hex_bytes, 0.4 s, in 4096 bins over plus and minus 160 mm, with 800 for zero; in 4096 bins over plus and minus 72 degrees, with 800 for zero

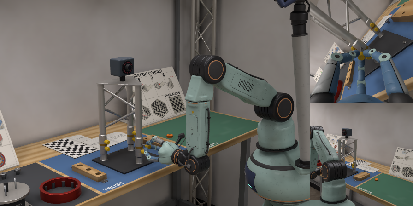R -28 603 1626, -70 0 71, 12 99 12, 12, tips 0 -13 146, 12 7 146, -13 7 145. Base. Camera 698, 0 25 97, 100 1 0

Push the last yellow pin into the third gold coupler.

8007FC936800800800FFF800800800800800800800800800800800800
